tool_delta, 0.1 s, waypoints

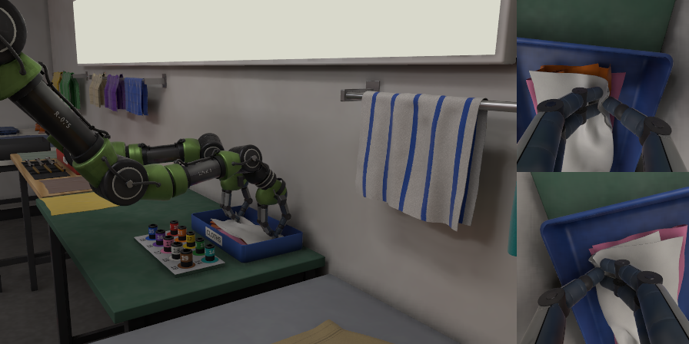R 49 447 1274, 10 99 5, -89 11 -44, 0, tips 0 -7 145, 12 5 147, -12 2 146. L -62 446 1424, 7 100 4, 84 -8 53, 0, tips 0 8 143, 12 -8 145, -12 -8 145. Base. Camera 487, 0 21 98, 100 0 0

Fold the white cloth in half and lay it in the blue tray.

R500499500501500500500t500513494i500489495m500491495 L500500500501501500501t500493497i500507497m500506498 B500499500
